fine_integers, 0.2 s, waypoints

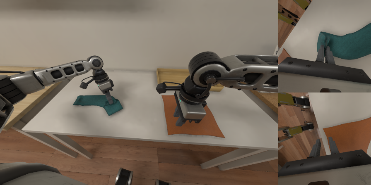R 332 -80 137, 0 0 -100, 99 16 0, 28. L 411 251 61, -23 -27 -93, 62 70 -36, 6. Base. Camera 120 19 450, 70 17 -69, 23 -97 0
33219,-8042,13711,20315,23915,43,2768,41058,25145,6096,-10524,-27787,5117,644,0,0,0

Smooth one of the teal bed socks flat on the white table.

33219,-8043,13677,20319,23921,27,2768,42200,26411,3840,-10247,-27099,6573,698,6,-1,-2
